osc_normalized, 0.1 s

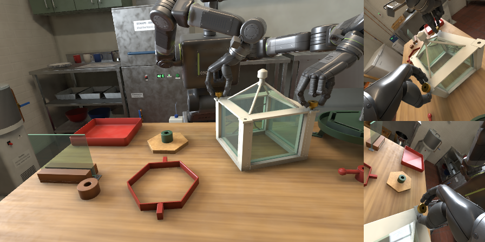R 438 -36 190, 1 0 -100, -59 -81 0, 31, tips 15 24 124, 24 70 125, 6 69 125, -10 40 66, -21 39 59. L 612 194 189, 0 -1 -100, 3 100 -1, 31, tips 14 -24 124, 23 -70 125, 7 -69 125, -10 -40 66, -21 -39 59. Base. Camera 1163 -196 399, -92 3 -39, 6 100 -7

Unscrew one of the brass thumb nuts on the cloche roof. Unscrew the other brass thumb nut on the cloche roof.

[0.003, 0.000, 0.001, -0.001, 0.001, 0.019, 0.46, 0.004, 0.017, 0.000, 0.000, -0.021, -0.001, 0.000, -0.016, 0.000, 0.000, 0.000, 0.000, 0.000, 0.000, 0.000, 0.003, 0.000, -0.002, -0.002, 0.001, 0.019, 0.44, 0.005, -0.018, 0.000, -0.003, 0.017, -0.001, 0.000, 0.015, 0.000, 0.000, 0.000, 0.000, 0.000, 0.000, 0.000, 0.000, 0.000, 0.000]
